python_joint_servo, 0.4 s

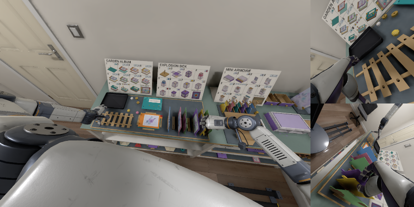R joints 30 52 -51 101 86 -55 -85, 479 -187 148, 35 6 -93, -26 97 -3, 14, tips 15 32 124, 21 61 125, 4 61 125, -12 62 121, -27 64 109. L joints 30 83 -93 99 -9 -36 111, 331 547 45, -6 16 -98, -94 -35 0, 96, tips 15 27 114, 21 -121 114, 4 -121 116, -13 -121 113, -28 -117 93. Torso joints 821. Base. Head 21 55. Camera 117 26 771, 54 20 -82, 36 -93 0
right.servo_j([0.530, 0.903, -0.896, 1.760, 1.498, -0.957, -1.479])
right.gripper.move(0.014)
right.move_thumb(0.015, 0.032, 0.124)
right.move_index(0.021, 0.061, 0.125)
right.move_middle(0.004, 0.061, 0.125)
right.move_ring(-0.012, 0.062, 0.121)
right.move_little(-0.027, 0.064, 0.109)
left.servo_j([0.526, 1.454, -1.626, 1.732, -0.161, -0.636, 1.939])
left.gripper.move(0.096)
left.move_thumb(0.015, 0.027, 0.114)
left.move_index(0.021, -0.121, 0.114)
left.move_middle(0.004, -0.121, 0.116)
left.move_ring(-0.013, -0.121, 0.113)
left.move_little(-0.028, -0.117, 0.093)
torso.move(0.821)
base.move(0.000, 0.000, 0.000)
head.move(0.364, 0.958)

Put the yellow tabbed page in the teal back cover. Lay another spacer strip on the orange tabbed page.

right.servo_j([0.494, 0.868, -0.908, 1.690, 1.488, -0.914, -1.536])
right.move_middle(0.004, 0.062, 0.125)
right.move_ring(-0.013, 0.061, 0.121)
left.servo_j([0.494, 1.394, -1.625, 1.659, -0.215, -0.630, 1.998])
left.move_thumb(0.014, 0.026, 0.115)
left.move_index(0.021, -0.120, 0.115)
left.move_middle(0.004, -0.120, 0.117)
left.move_little(-0.029, -0.117, 0.093)
head.move(0.363, 0.958)
